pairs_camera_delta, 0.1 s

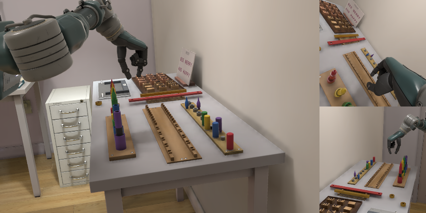R -80 -100 1000, 8 95 30, 81 -24 54, 9, tips 15 30 124, 15 64 126, 7 44 70, -10 41 63, -22 40 57. Base. Camera 1177, -7 -95 -30

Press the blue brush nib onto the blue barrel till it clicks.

position x=+41 y=+1 z=+37 rotation rx=+0.1 ry=+0.1 rz=+0.0 grip=-1 thumb thumb_x=+0 thumb_y=+0 thumb_z=+0 index index_x=+0 index_y=+0 index_z=-1 middle middle_x=+0 middle_y=+0 middle_z=+2 ring ring_x=+0 ring_y=+0 ring_z=+2 little little_x=+0 little_y=+0 little_z=+2 | base forward=+0 left=+0 turn_left=+0.0
